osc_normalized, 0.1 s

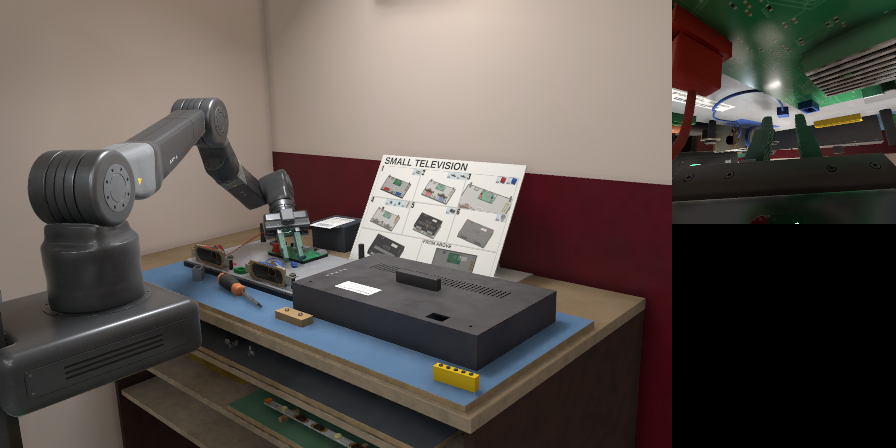R 631 185 55, -39 -66 -64, 86 -51 0, 25. Base. Camera -351 -972 482, 68 70 -23, 71 -71 -4

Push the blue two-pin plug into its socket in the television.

[-0.002, -0.002, -0.020, 0.000, 0.000, 0.000, 0.54, 0.000, 0.000, 0.000]
